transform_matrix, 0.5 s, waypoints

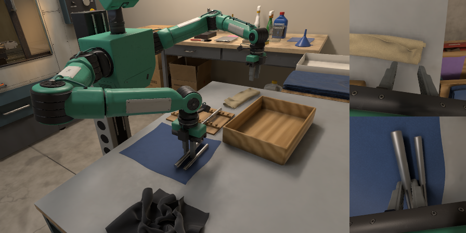R 566 -299 13, -1 0 -100, 99 -11 -1, 15. L 650 324 99, 0 -1 -100, 35 94 0, 40. Base. Camera 858 -877 514, -45 76 -48, 87 48 -6
right matrix: 0.106 0.994 -0.005 0.566 0.994 -0.106 -0.002 -0.299 -0.002 -0.005 -1.000 0.013; gripper: 0.015
left matrix: -0.937 0.348 0.004 0.650 0.348 0.937 -0.005 0.324 -0.005 -0.003 -1.000 0.099; gripper: 0.040
base: 0.000 0.000 0.000

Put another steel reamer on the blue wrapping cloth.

right matrix: 0.106 0.994 -0.005 0.566 0.994 -0.106 -0.001 -0.299 -0.002 -0.004 -1.000 0.014; gripper: 0.030
left matrix: -0.940 0.342 0.006 0.650 0.342 0.940 -0.004 0.324 -0.007 -0.002 -1.000 0.099
